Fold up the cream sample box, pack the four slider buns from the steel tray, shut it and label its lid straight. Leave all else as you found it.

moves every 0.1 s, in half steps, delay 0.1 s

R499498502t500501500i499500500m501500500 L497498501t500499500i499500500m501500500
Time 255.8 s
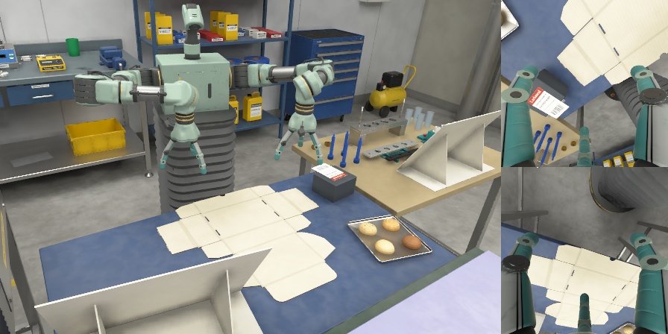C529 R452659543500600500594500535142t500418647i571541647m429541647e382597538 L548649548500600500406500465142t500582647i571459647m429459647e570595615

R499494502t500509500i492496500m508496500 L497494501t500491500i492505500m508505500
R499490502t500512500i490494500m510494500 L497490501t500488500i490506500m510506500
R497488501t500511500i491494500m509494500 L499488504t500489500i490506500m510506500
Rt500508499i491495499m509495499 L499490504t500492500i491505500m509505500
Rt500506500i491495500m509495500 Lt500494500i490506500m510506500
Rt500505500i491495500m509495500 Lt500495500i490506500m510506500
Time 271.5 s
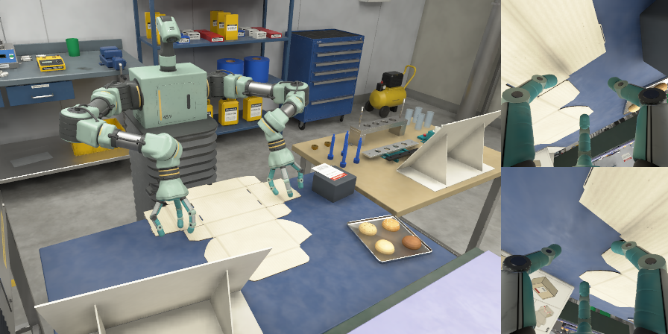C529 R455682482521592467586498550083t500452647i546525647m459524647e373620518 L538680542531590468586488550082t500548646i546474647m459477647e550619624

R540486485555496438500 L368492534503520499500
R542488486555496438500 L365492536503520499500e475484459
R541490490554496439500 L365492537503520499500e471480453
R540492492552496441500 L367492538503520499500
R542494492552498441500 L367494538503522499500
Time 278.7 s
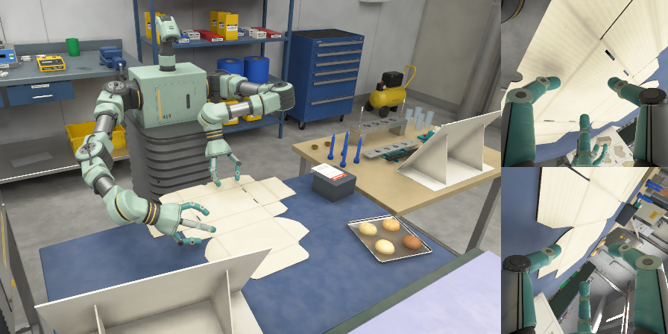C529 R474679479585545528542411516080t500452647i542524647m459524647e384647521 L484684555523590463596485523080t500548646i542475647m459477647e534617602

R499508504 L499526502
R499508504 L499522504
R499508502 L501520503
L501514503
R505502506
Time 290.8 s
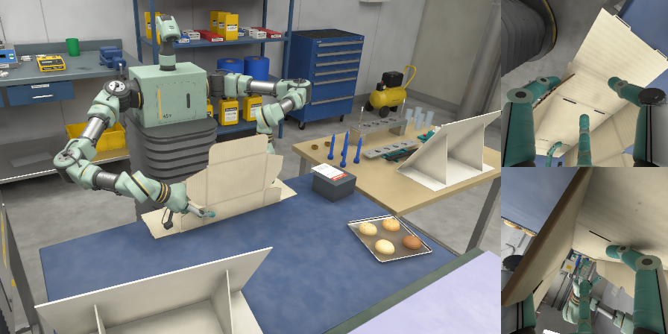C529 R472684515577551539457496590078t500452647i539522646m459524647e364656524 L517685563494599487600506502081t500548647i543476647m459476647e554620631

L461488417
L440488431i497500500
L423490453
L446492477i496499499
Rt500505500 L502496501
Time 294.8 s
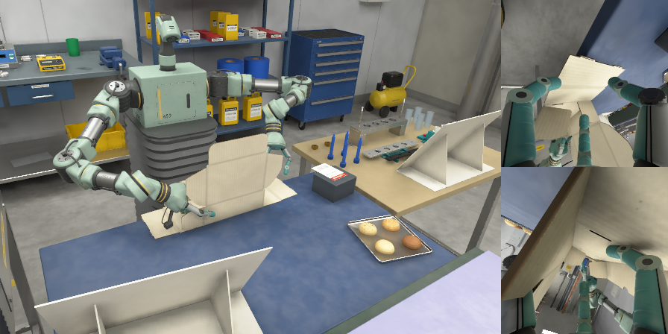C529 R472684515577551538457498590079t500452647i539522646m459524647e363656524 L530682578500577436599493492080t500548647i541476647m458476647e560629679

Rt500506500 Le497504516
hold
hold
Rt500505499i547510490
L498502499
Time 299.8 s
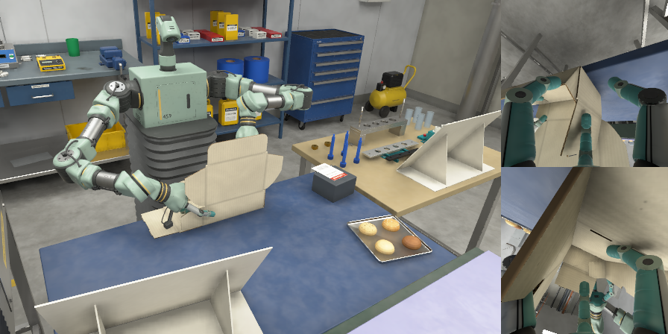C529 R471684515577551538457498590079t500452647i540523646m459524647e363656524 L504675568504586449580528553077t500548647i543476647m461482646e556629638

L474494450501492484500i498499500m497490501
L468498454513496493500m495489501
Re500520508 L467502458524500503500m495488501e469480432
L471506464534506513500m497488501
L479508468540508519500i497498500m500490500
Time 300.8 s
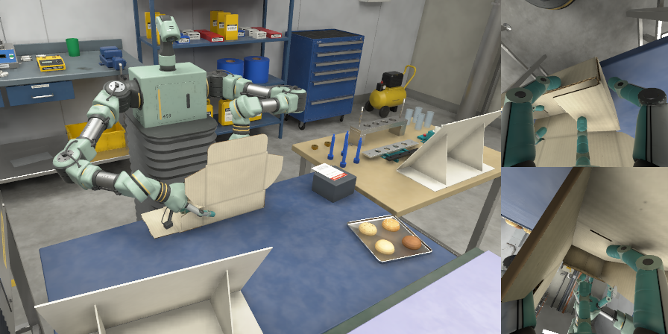C529 R471684515577551538457498590078t500452647i540523646m459524647e363656524 L497677556494598482580515557085t500548647i543476647m457469646e547625618

Lm504502501
Lm504503501
Li496499500m503503500
Lm503504500
Rt500504499 Li497500499m502504499
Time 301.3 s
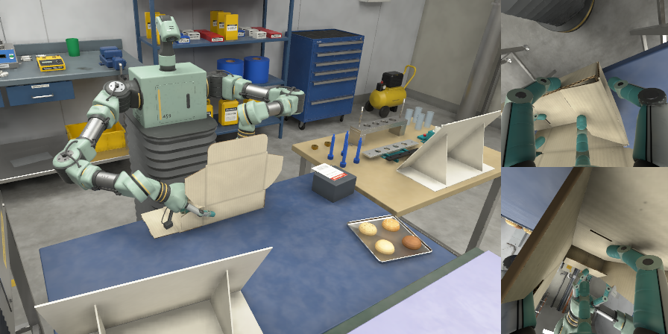C529 R471684515577551538457498590078t500452647i540523646m459524647e363656524 L497678556488599494582514556082t500548647i541475647m460470647e546625616

Lm502505499
Lm501505499
Li499500500m499505500
Lm499505500
Rt500505500 L502494501508502507500m498505500
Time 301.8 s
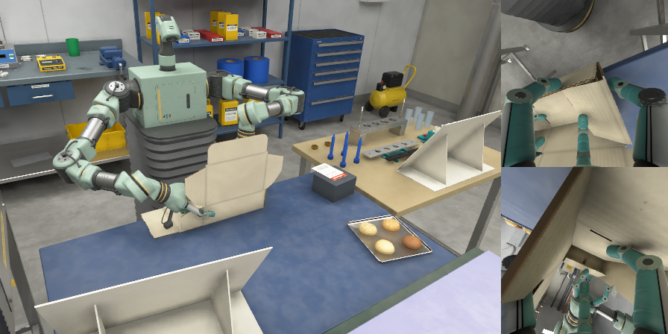C529 R471684515577551538457498590079t500452646i539523646m459524647e363656524 L497678556488599494582514556079t500549647i540475646m461475646e546625616

L508488500522504515500t500499500i499500500
L511484497533504521500m498504500
L512482495538502525500i500501500
L512484487529500520500
L514488481519500512500i501501501m498504501
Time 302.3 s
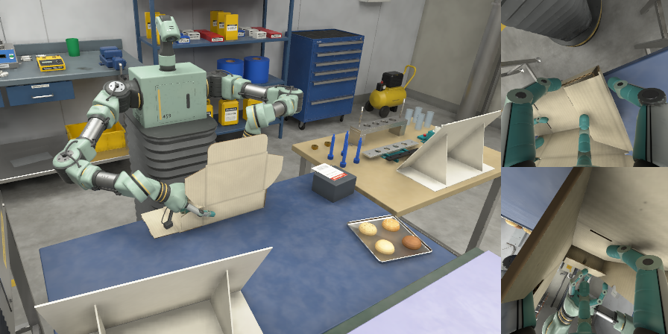C529 R471684515577550538457498590078t500452647i539523646m459524647e363656524 L499675556475596512581514557079t500548647i540476646m459476646e543623612

Ri547509490 L516496476507500504500i501500500m498503501
Rt500504500 L517504474499502497500
L519514472488504492500
L519522472478504485500m496500500
L518528474471506480500
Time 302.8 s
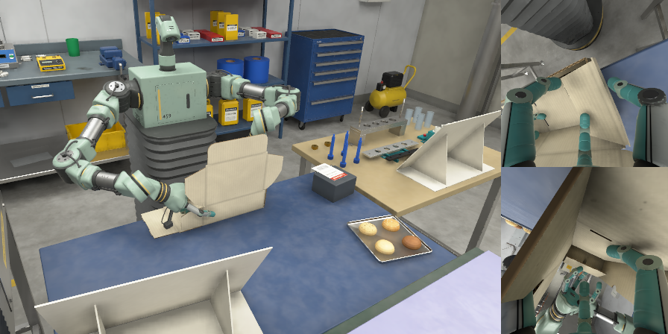C529 R471684515577550538457498590079t500452647i539523646m459524647e363656524 L502676550477597511582514555078t500548647i541476646m461478647e541622610

L516530476468506475500m494500500
L508532480478506470500
L500532481492504466500m495500501
L494526486501502469500
hold
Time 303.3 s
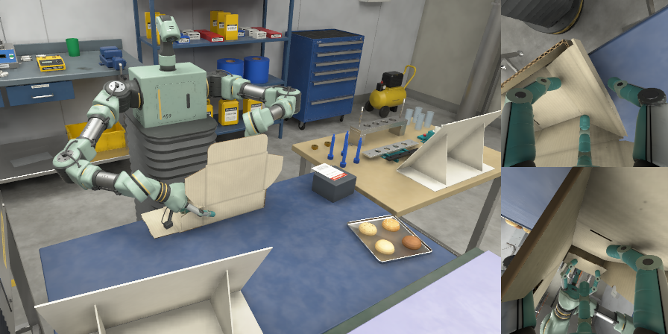C529 R471684515577550538457498590079t500452647i539523646m459524647e363656524 L504682546496600499586504550081t500548647i541476646m456476647e540622608

hold
Lm500501500
Lm501501500
hold
L502502501t500494499i495504500m505502499
L503506503t500488499i490506500m510505499
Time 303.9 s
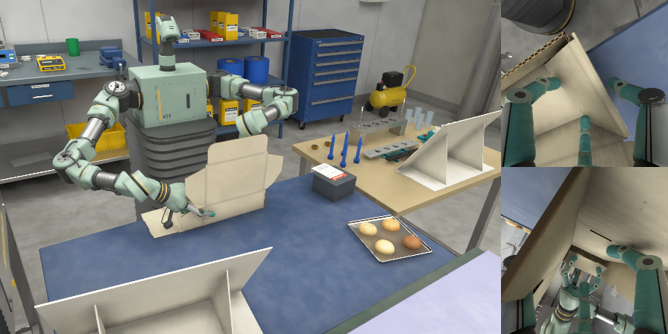C529 R471684515577550538457498590079t500452647i539523646m459524647e363656524 L504683545500600500586500550082t500548647i542475646m455476647e539622607

L505510504t500488500m511505500
L507514504t500489500i490507500m511505500
L507514504t500503500i490507500m511506500
L507516504i490507500m511506500
L508516507i490507500m511507500
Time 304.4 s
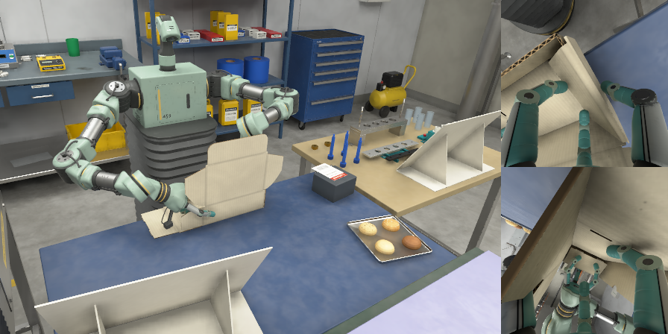C529 R471684515577550538457498590079t500452647i539523646m459524647e363656524 L505685546500600500586500550055t500540647i529482647m471483647e539623607

Rt500505499 L508516507i489507500m511507500
L508514507i489508499m511507499
L509510505i488508499m512508499
L509506505t500491498i491506495m509506495
L507504504t500479495i480512487m520512487
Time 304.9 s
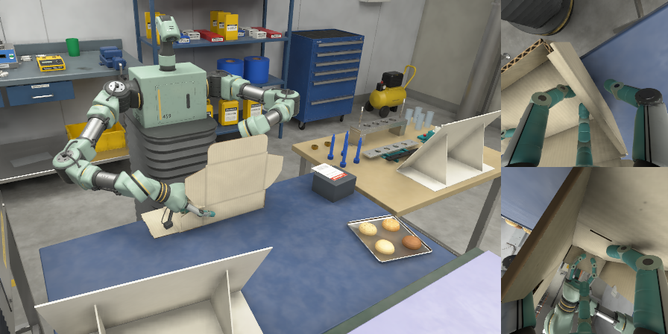C529 R471684515577550538457498590078t500452646i539523646m459524647e363656524 L506688547500600500586500550036t500540646i515489647m485489647e540625609

L509504505t500469489i471519476m529519476
L511502505t500475490i473519478m527519478
L512502508t500480492i479517483m521518483
L510502507t500481492i479515483m522515483
L508502507t500484493m522512484
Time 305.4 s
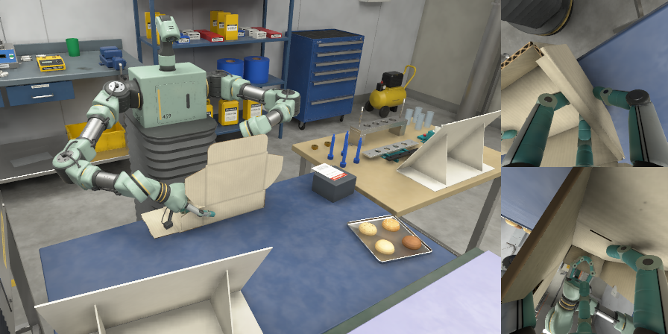C529 R471684515577550538457498590079t500452646i540523646m459524647e363656524 L508689548500600499586500550004t500520641i505499640m495499640e541625610

L507500504t500485494i478511484m523511483
Rt500504500 L507502504
L507502504t500485493i477512483m524512482
Lt500484492i476513482m525513481
Ri547510490 Li476514481m525514480
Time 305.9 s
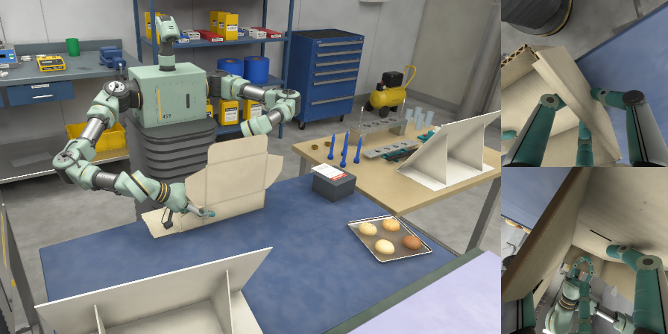C529 R471684515577550538457498590079t500452647i539523646m459524647e363656524 L508689548500600499587500550003t500518642i505498642m495498642e542625610

Rt500505500 Lt500484492i475514480m526514479
hold
L505506504t500483491
L505510504i474514479
L507512504m527515478
L507516504
L507518504
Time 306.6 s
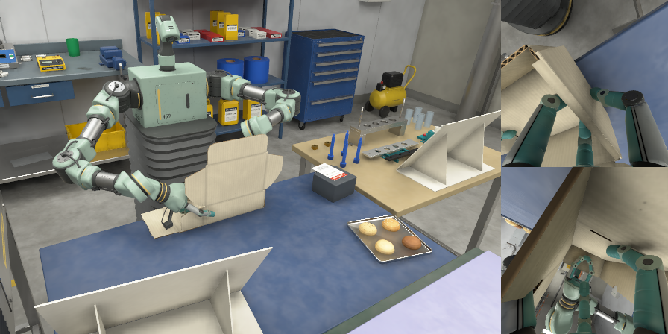C529 R471684515578550538457498590079t500452647i539523646m459524647e363657524 L508689548500600499587501550003t500518643i504498642m495498643e542625610

Lt500483491i474515478
Rt500505499 L507518504m527515477
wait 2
L505514504t500489495i482510487m519511487
L505512504t500497499i495503498m505503498
L505510504t500501500i501500500m499500500
L505504504t500503500i502499499m498499499
L501476503t500504500i502500499m498500499
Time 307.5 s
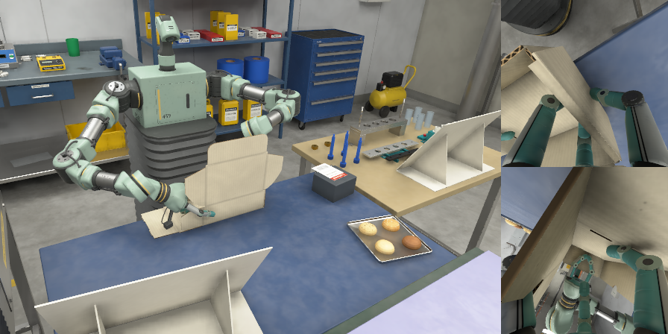C529 R471684515577550538457498590078t500452646i539523646m459524647e363656524 L509690548500600500587500550007t500518643i506495644m494495645e542626610

L499446502t500507501i506498500m494498500
L496420499t500514503i520491502m480490501
L492410498499500502500i524489502m476488501
L482416490495500509500t500507503i519490502
L471428485490500518500t500500501i507496501m493496501
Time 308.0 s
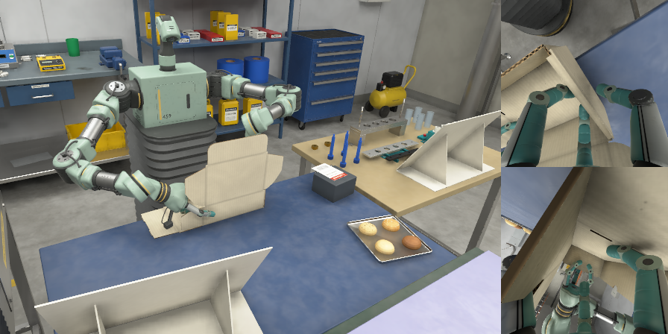C529 R471684515577551538457498590079t500452646i540523646m459524647e363656524 L508678548500600499586501550045t500532645i526486646m474485645e541618611

L471454485489500522500t500499501i500499501m501500501
L477480487490500518500
Rt500504500 L486502491i498501500
L491514495496500505500
L496514499
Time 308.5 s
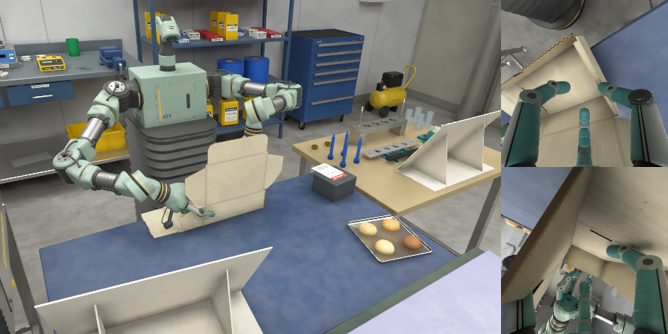C529 R471684515577551538457498590079t500452647i540523646m459524647e363656524 L504672545489599493586513550049t500532646i528484647m472484646e542619611

hold
Rt500505500
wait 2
L496514499
L496518499
L496520499
Lt500501501
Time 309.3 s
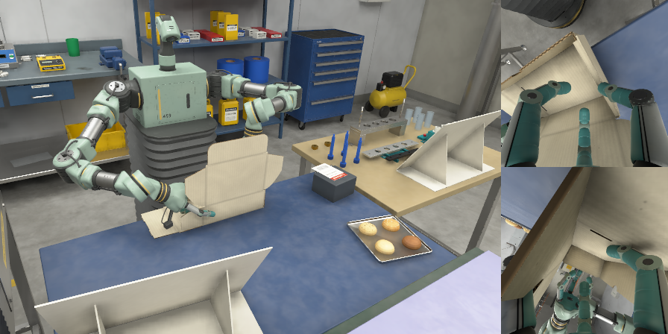C529 R471684515577551538457498590079t500452647i540523646m459524647e363656524 L504672545490599493586513550048t500531646i528484646m472484646e542619611

Lt500501502
L496518499
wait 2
L495502503t500502502
L491486508
Rt500505499 L482482524t500502502
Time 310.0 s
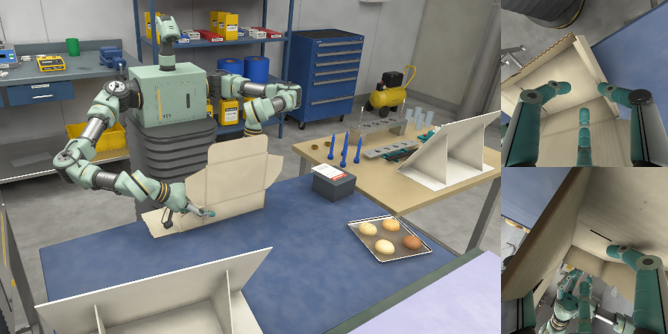C529 R471684515577550538457498590079t500452647i539523646m459524647e363656524 L504672546490599493586512550048t500532647i528484646m472484646e542619611

Rt500505499 L475484540
L474492544t500499500
L478500537t500499499
L487510521
L493516510t500499499
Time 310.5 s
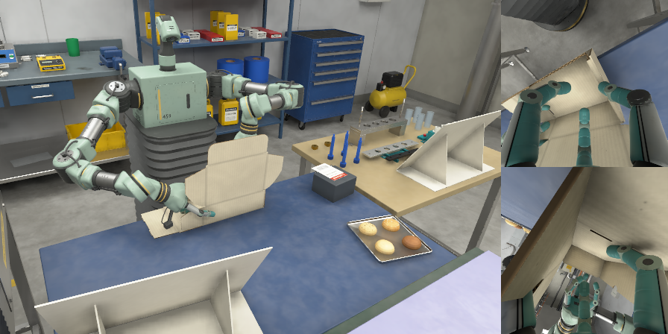C529 R471684515577551538457498590079t500452647i539523646m459524647e363656524 L499671552489599493586514550048t500532647i528484646m472484646e545619615

L497520503
L497522501
L497522501t500501500
hold
hold
